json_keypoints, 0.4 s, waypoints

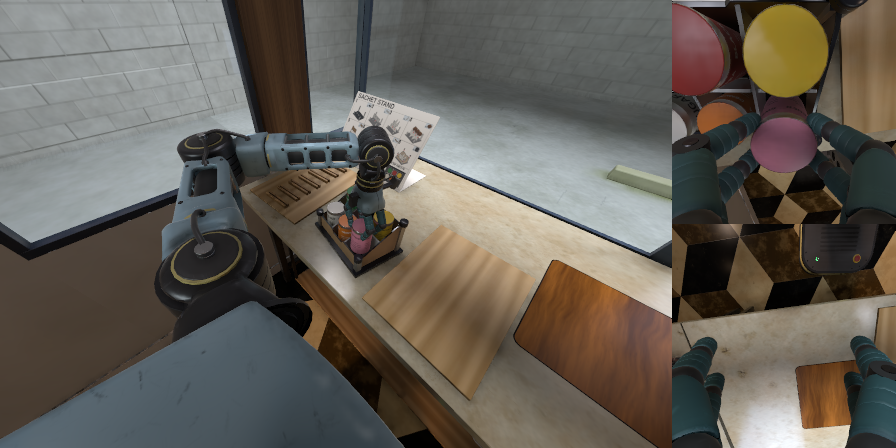R 343 -328 334, 0 0 -100, 0 100 0, 112, tips 19 -66 131, 19 66 131, -19 66 131, -19 -66 131. L 395 366 135, -1 1 -100, -8 -100 -1, 37, tips 19 27 130, 19 -27 130, -19 -28 131, -19 28 130. Base. Head 55 45. Camera 99 67 561, 40 58 -71, 82 -57 0
{"right": {"points": [342.8, -328.4, 453.7, 342.7, -394.2, 333.6, 342.6, -262.5, 333.7], "thumb": [18.6, -65.9, 131.2], "index": [18.6, 65.7, 131.2], "middle": [-18.6, 65.7, 131.2], "ring": [-18.6, -65.7, 131.2]}, "left": {"points": [397.0, 365.2, 254.5, 393.0, 337.8, 134.3, 397.4, 395.1, 134.8], "thumb": [19.3, 26.6, 129.9], "index": [18.6, -27.0, 130.4], "middle": [-18.6, -27.9, 130.6], "ring": [-18.6, 28.1, 130.5]}, "base": [0.0, 0.0, 0.000], "head": [0.961, 0.786]}

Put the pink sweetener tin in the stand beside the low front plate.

{"right": {"points": [342.7, -328.3, 453.7, 342.5, -393.9, 333.6, 342.5, -262.2, 333.8]}, "left": {"points": [395.7, 365.1, 215.8, 392.8, 345.0, 95.6, 396.0, 387.7, 96.0], "thumb": [19.0, 16.7, 127.4], "index": [18.6, -9.6, 125.2], "middle": [-18.6, -9.1, 125.3], "ring": [-18.6, 9.9, 125.2]}, "base": [0.1, 0.0, 0.000]}
